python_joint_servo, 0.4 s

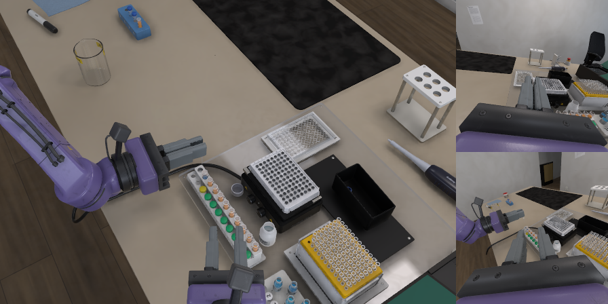R joints 131 58 49 127 126 -1 -21, 509 -45 214, 50 83 -26, 85 -52 0, 26. L joints 111 55 52 131 -32 79 89, 576 164 154, 99 -10 -7, -11 -99 -3, 6. Torso joints 576. Camera 361 -298 806, 31 52 -80, 85 -53 -1
right.servo_j([2.294, 1.009, 0.849, 2.208, 2.200, -0.014, -0.368])
right.gripper.move(0.026)
left.servo_j([1.943, 0.959, 0.910, 2.283, -0.555, 1.381, 1.553])
left.gripper.move(0.006)
torso.move(0.576)

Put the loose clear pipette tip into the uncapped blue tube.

left.servo_j([1.860, 0.922, 0.891, 2.249, -0.741, 1.476, 1.627])
